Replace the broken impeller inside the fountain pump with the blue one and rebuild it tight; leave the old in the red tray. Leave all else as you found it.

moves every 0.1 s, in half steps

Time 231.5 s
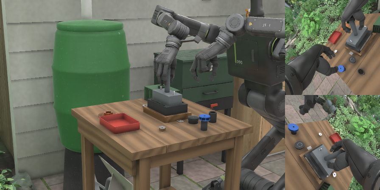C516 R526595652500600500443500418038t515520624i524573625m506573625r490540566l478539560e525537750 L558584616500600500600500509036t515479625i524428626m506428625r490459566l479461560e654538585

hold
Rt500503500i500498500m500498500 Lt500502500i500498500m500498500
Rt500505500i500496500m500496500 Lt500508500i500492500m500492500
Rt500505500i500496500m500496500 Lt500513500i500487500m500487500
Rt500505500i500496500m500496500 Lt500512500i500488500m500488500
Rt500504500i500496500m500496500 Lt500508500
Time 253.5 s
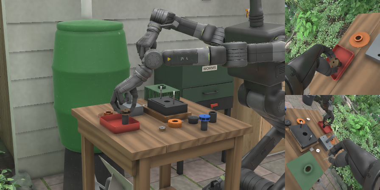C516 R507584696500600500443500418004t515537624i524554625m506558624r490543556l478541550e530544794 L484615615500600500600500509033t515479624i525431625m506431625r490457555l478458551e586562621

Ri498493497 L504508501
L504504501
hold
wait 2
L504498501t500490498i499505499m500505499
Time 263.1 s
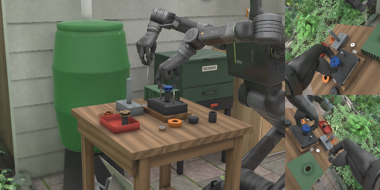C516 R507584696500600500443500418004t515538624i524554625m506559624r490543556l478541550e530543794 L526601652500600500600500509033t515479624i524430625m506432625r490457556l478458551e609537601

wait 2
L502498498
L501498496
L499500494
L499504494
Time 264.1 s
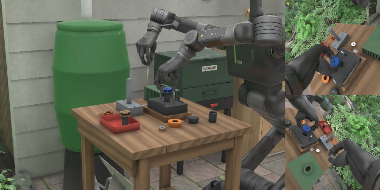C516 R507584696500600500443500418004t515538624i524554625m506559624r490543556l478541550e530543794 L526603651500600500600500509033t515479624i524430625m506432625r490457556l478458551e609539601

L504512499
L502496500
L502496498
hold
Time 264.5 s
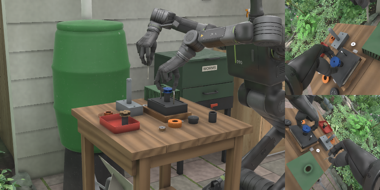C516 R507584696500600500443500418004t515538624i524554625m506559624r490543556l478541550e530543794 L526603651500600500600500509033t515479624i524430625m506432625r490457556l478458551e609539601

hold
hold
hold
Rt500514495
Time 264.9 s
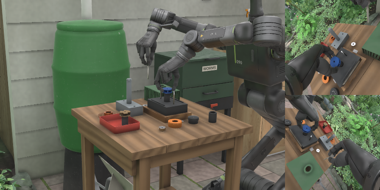C516 R507584696500600500443500418004t515538624i524554625m506559624r490543556l478541550e530543794 L526603651500600500600500509033t515479624i524430625m506432625r490457556l478458551e609539601

L502498500
hold
Rt500512495i498495498m500491495 L503500497
hold
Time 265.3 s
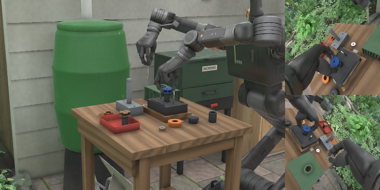C516 R507584696500600500443500418004t514537624i524554625m506559624r490543556l478541550e530543794 L526603651500600500600500509033t515479624i524430625m506432625r490457556l478458551e609539601

hold
L504498501
hold
L505498503
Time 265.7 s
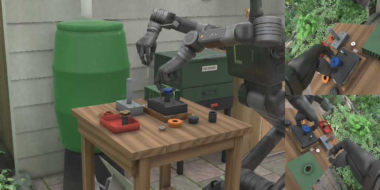C516 R507584696500600500443500418004t514537624i524554625m507559624r490543556l478541550e530543794 L526604651500600500600500509033t515479624i524430625m506432625r490457556l478458551e609539601

L500498502
L500500502
L500500498
L500500498
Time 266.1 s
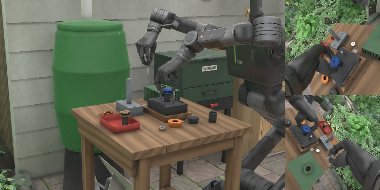C516 R507584696500600500443500418004t514537624i524554625m507559624r490543556l478541550e530543794 L526604651500600500600500509033t515479624i524430625m506432625r490457556l478458551e609540601

L501500496
hold
L504500499
Rt502512497m499491496
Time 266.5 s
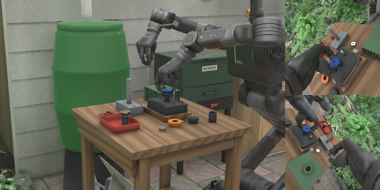C516 R507584696500600500443500418004t514537624i524554625m507559624r490543556l478541550e530543794 L526604651500600500600500509033t515479624i524430625m506432625r490457556l478458551e609540601

hold
hold
hold
hold
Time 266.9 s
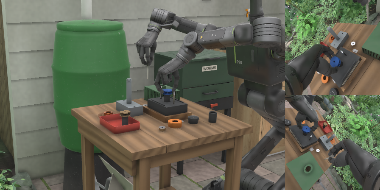C516 R507584696500600500443500418004t514537624i524554625m506559624r490543556l478541550e530543794 L526604651500600500600500509033t515479624i524430625m506432625r490457556l478458551e609540601

L502500500
L502502500
L504506499
L504508499t502478495i498510498
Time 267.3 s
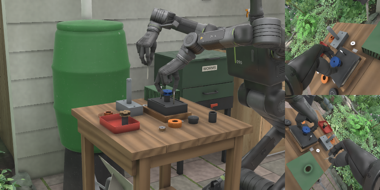C516 R507584696500600500443500418004t514537624i524554625m506559624r490543556l478541550e530543794 L526606651500600500600500509033t515479624i524430625m506432625r490457556l478458551e609540601

L502510500
L502510500
L502510500
L502510500
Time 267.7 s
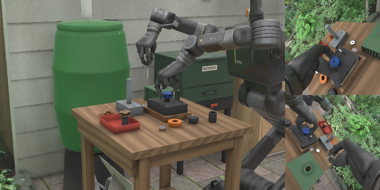C516 R507584696500600500443500418004t514537624i524554625m506559624r490543556l478541550e530543794 L526608651500600500600500509034t516479624i524429625m506432625r490457556l478458551e608542601

L502510500
L502510500
L502510500
L502510500
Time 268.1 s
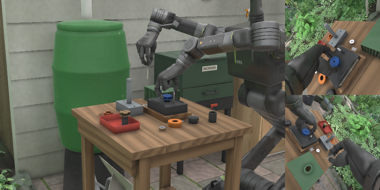C516 R507584696500600500443500418004t514537624i524554625m506559624r490543556l478541550e530543794 L526611651500600500600500509034t516479624i524429625m506432625r490457556l478458551e608543600

L502510500
L502510500
L502508500
L502504498
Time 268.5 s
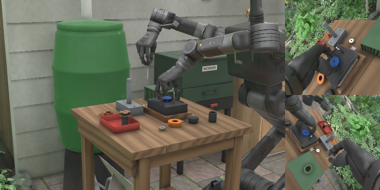C516 R507584696500600500443500418004t514537624i524554625m506559624r490543556l478541550e530543794 L526613651500600500600500509034t516479624i524429625m506432625r490457556l478458551e607545600

L502502498
hold
hold
L502498500
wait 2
Lt500479495
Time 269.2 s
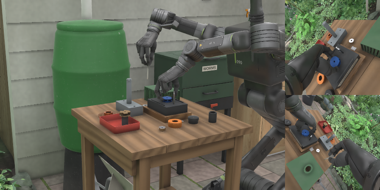C516 R507584696500600500443500418004t514537624i524554625m506559624r490543556l478541550e530543794 L526613651500600500600500509033t516479624i524429625m506432625r490457556l478458551e607545600

R503496497 Lt500486497i499507499m500506498
R505496495t501512496 L502500500t500497500i500502500m500502500
R507494486 L503500497500498500500t500501500i500499500m500499500
R511492477 Lt500501500i500499500m500499500
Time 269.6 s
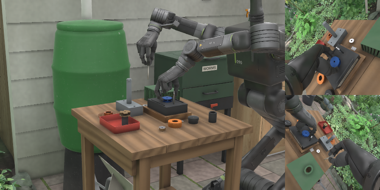C516 R507584694500600500443500418004t514537624i524554625m506559624r490543556l478541550e530543793 L526613651500600500600500510037t516481625i524428625m506431626r490457556l478458551e607545600

R517490466 L504496499t500501500i500498500m500498500
R521488457 L502482500t500502500i500497500m500497500
R524486450 L503466497500504500500t500506500i500493500m500491500r500501502l500501501
R527486445 L505450487500510500500t500510500i500489500m500486500r500504504l501502505
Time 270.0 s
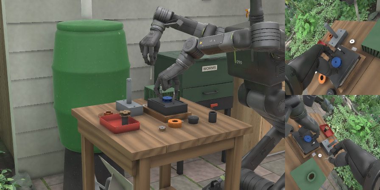C516 R511582685500600500443500418004t514537624i524554625m506559624r490543556l478541550e528540786 L526609650500600500600500508047t516486625i524423626m507424626r490458557l478459551e608544600

R529488443e490478443 L512444471500516500500t499511500i500488500m500486500r500501505l500501504
R528488441e493474438 L519446447500524502500t499506500r500501503l501502504
R528490439 L526458429500532502500r500500502l500501504
R528492439 L528470422502534500500r500500502l501501504
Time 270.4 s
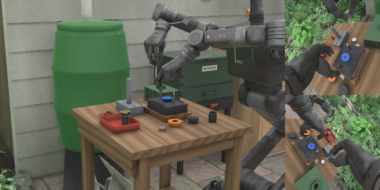C516 R516580674500600500443500418004t514537624i524554625m506559624r490543556l478541550e526536774 L529600639500600500600500490066t515494625i524413626m507413626r490459562l478461557e618542594

R528494441 L526478423502536500500r500500502
R526496441 L525480425500536500500r500500502
R528500439e500486434 L527482425498538500500r500500502e548522474
R532510428e504488422 L527484425498536500500r500500502
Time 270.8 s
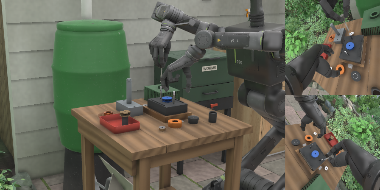C516 R521580663500600500443500418004t514537624i524554625m506559624r490543556l478541550e526533762 L534597626500600501595500470066t515494625i524413626m507413626r490459564l479461559e629547588

R534522427 L525484427500532500500r500500502
R527538445 L523488436500526500500
R514540470 L518490451500518500500
R506534491 L512492471498510500500
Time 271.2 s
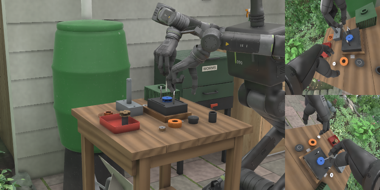C516 R526587651500600500443500418004t514537624i524554625m506559624r490543556l478541550e526534750 L538595613500600501588501453066t515494625i524413626m507413626r490459566l479461559e634551585

R502522502 L507494484498506500500
R501514504 L504496491
R501508504 L503498493
L502498498
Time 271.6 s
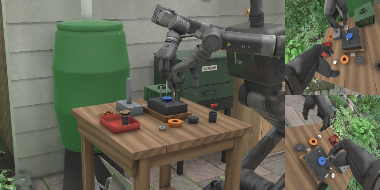C516 R526591651500600500443500418004t514537624i524554625m506559624r490543556l478541550e525536749 L539594610500600500587500450066t515494625i524413626m507413626r490459566l479461559e636552584

hold
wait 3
L501498504
R499498504 L499498506
hold
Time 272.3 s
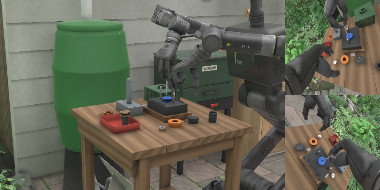C516 R526591651500600500443500418004t514537624i524554625m506559624r490543556l478541550e525536750 L539594610500600500587500451066t515494625i524413626m507413626r490459566l479461559e635552584

hold
R501498504
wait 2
R503498503
R505500503
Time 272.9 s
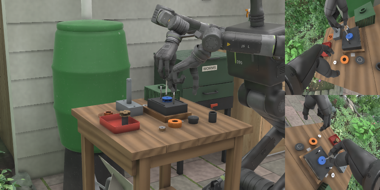C516 R526591651500600500443500418004t514537624i524554625m506559624r490543556l478541550e525536750 L539594610500600500587500451066t515494625i524413626m507413626r490459566l479461559e635552584

R507502503
R509506504
R507508505
R505510503
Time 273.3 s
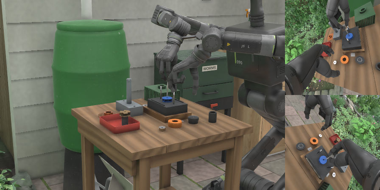C516 R527592652500600500443500418004t514537624i524554625m506559624r490543556l478541550e525537750 L539594610500600500587500451066t515494625i524413626m507413626r490459566l479461559e635552584

R500510502
R500510502
R501510504
R501510504498500498500
